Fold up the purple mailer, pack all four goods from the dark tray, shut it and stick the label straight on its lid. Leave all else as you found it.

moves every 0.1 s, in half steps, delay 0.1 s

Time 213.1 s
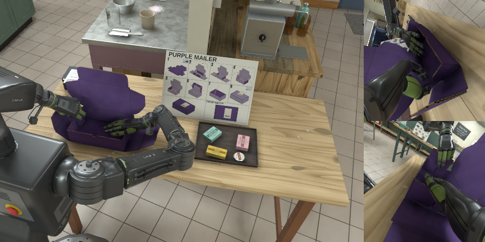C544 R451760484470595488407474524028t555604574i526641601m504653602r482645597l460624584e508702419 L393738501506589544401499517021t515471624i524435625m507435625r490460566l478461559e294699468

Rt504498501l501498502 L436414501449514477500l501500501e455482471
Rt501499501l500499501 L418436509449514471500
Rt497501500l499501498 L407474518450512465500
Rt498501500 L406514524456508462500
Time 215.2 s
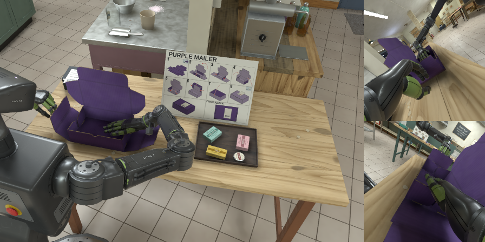C544 R451760484470595488407474524027t553605574i526641600m504653602r482645597l460623586e508702419 L368742503546588491413547517021t515471624i524435625m507435625r490460566l479461559e283706455

L510504497t500517500i500483500m500483500
Rt498501500 L519502494
L533490490
Rt497501500 L543478487m499496500
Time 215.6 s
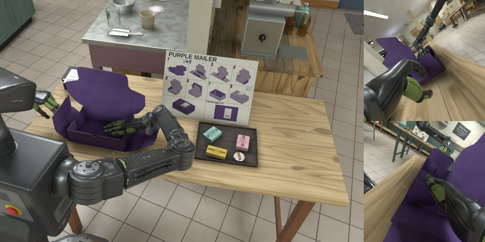C544 R451760484470595488407474524026t551605574i526641600m504653602r482645597l460621588e508702419 L370742503546588491413547517052t515486624i524420625m507420625r490460566l479461559e284707456

Rt499500500 L549476487e512492515
Rl500502496 L549480489
Rl500502496 L549484489
Rl500503495 L551490487500500496500m500501500
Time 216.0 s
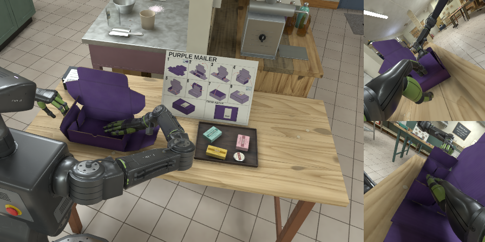C544 R451760484470595488407474524026t549606574i526641600m504653602r482645597l460621588e508702419 L381738501546588491413547517055t515488624i524419625m506418625r490460566l479461559e287707460

Rl500503494 L551496489499500492500
Rt499500500l499504493 L553500488496500484500
Rl499504492 L553504486495500474500i500499500
Rl499504492 L541506490495498476500m501499500
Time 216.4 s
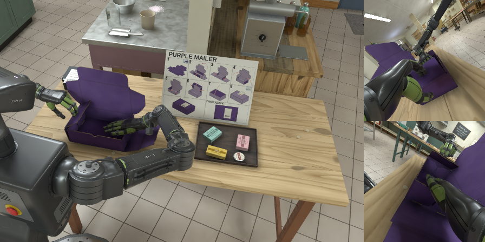C544 R451760484470595488407474524026t549606574i526641600m504653602r482645597l460623585e508702419 L392737499553584489418554517054t515488624i524419625m506419625r490460566l479461559e292713462

Rl499504492 L519504494497498488500
Rl500501496 L506498497500500496500
Rl500500499 Lt500499500
Rl500499502
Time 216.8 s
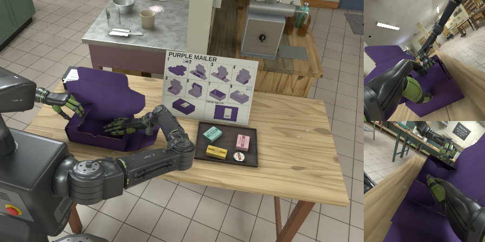C544 R451760484470595488407474524026t548606574i526641600m504653602r482645597l459627577e508702419 L396738498560579488423562515056t515489624i524418625m507418625r490460566l479461559e294715461

Rl500499502 L508506497504500516500t500499500i500510500m500509500
Rl500499503 L519524494512502557500i500512500m500512500
Rl500499503 L521532494517502583500i500512500e545418568
Rl500499503 L514522499518500573500t500491500i499500500m500500499r500500499
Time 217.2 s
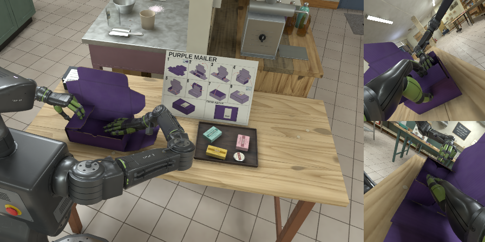C544 R451760484470595488407474524026t548606574i526641600m504653602r482645597l459626580e507702419 L398742497538592492410538519047t515489624i524428625m507426625r490460566l479461559e298706469

L506514499514498553500r500500498l500500499
Rl501498502 L502512500510498539500i500496500l500500498
Rt500500501l501498502 L500510500507500531500t500493499i500504499m499503500r500500498
Rl501498503 L500510500507500527500i500506499
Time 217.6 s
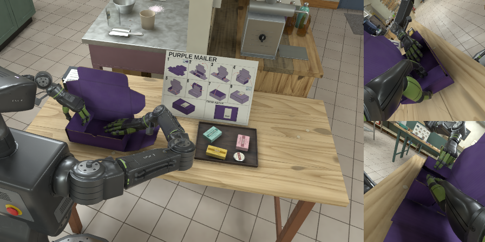C544 R451760484470595488407474524026t548606574i526641600m504653602r482645597l460624583e508702419 L398745498501600500402501520042t515482624i523426625m507424624r490460564l479461558e307698476

Rl500497504 L498510500507500523500t500495499i500507499
L496510500504500522500t500495500i500503500m500503500
Rt501500500l500499501 L494510501504500518500m500503500
Rl500501499 L494506501503500514500
